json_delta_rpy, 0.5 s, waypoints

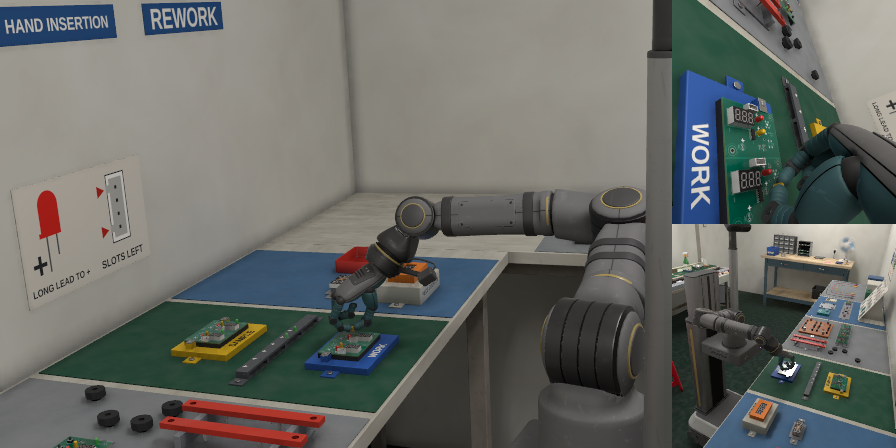R 494 -160 30, 21 -11 -97, 67 74 6, 0, tips 15 32 90, 16 46 92, 5 37 57. Camera -210 995 527, 51 -83 -23, -86 -51 -7

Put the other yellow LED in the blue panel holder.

{"arm": {"position": {"x": -0.2, "y": -0.7, "z": -3.2}, "rotation": {"roll": 3.8, "pitch": -0.5, "yaw": 0.0}, "thumb": {"thumb_x": 0.4, "thumb_y": 2.2, "thumb_z": -0.9}, "index": {"index_x": 0.1, "index_y": -1.9, "index_z": -0.8}, "middle": {"middle_x": -0.1, "middle_y": 0.0, "middle_z": 0.7}}}
